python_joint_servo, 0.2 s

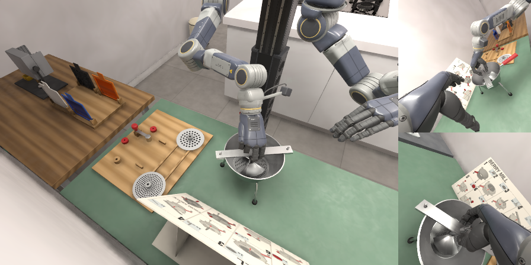R joints -21 74 -64 54 44 -69 31, 523 238 157, -1 -1 -100, 77 63 -2, 23, tips 15 27 124, 24 65 125, 6 65 125, -10 43 56, -22 41 51. L joints 83 59 -34 85 97 -103 -49, 405 444 277, 26 -23 -94, -69 63 -35, 96, tips 15 12 123, 21 -106 124, 4 -106 125, -13 -107 122, -28 -104 102. Torso joints 654. Base. Camera 916 357 710, -49 -43 -76, -60 80 -5
right.servo_j([-0.363, 1.296, -1.124, 0.945, 0.762, -1.201, 0.544])
right.gripper.move(0.023)
right.move_thumb(0.015, 0.027, 0.124)
right.move_index(0.024, 0.065, 0.125)
right.move_middle(0.006, 0.065, 0.125)
right.move_ring(-0.010, 0.043, 0.056)
right.move_little(-0.022, 0.041, 0.051)
left.servo_j([1.452, 1.022, -0.589, 1.484, 1.688, -1.796, -0.857])
left.gripper.move(0.096)
left.move_thumb(0.015, 0.012, 0.123)
left.move_index(0.021, -0.106, 0.124)
left.move_middle(0.004, -0.106, 0.125)
left.move_ring(-0.013, -0.107, 0.122)
left.move_little(-0.028, -0.104, 0.102)
torso.move(0.654)
base.move(0.000, 0.000, 0.000)

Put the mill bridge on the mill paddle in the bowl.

right.servo_j([-0.365, 1.297, -1.123, 0.942, 0.762, -1.200, 0.545])
right.gripper.move(0.005)
right.move_thumb(0.016, 0.035, 0.122)
right.move_index(0.023, 0.060, 0.124)
right.move_middle(0.006, 0.061, 0.124)
right.move_ring(-0.010, 0.044, 0.056)
right.move_little(-0.021, 0.041, 0.052)
